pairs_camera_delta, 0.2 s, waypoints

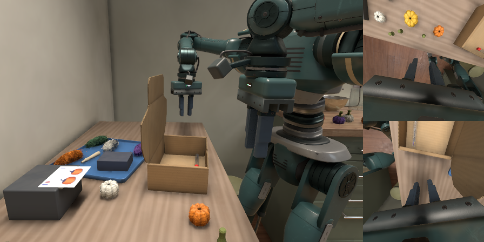R 16 -33 847, -2 97 26, -95 6 -31, 21. L 132 44 386, -3 96 27, -9 -27 96, 30. Base. Camera 337, 2 -97 -26

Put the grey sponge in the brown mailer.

R: position x=-30 y=-18 z=+26 rotation rx=+0.6 ry=-9.1 rz=-2.7 | L: position x=+0 y=+0 z=+0 | base forward=+0 left=+0 turn_left=+0.0
